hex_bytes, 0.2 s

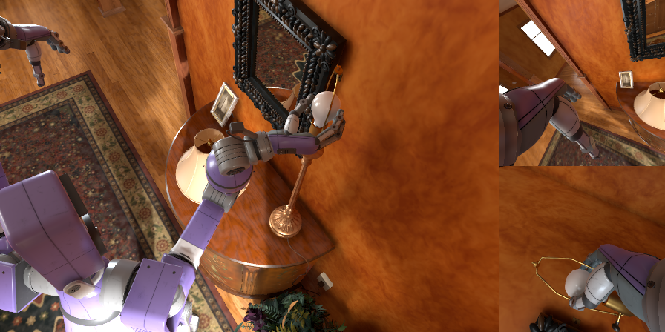R 175 544 458, 59 -25 77, 80 0 -61, 55, tips 16 11 124, 22 81 126, 4 81 126, -13 76 122. L -475 611 638, 0 100 0, -20 0 -98, 96, tips 15 12 123, 21 -106 124, 4 -106 125, -13 -107 122. Camera 1246, 3 87 50, 100 -3 0

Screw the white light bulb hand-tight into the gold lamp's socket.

8097EC7FF5E281B7669597F97CD80480481F8048008008007FF7FF8017FF800800800800800000800800800800800800800800800800800800
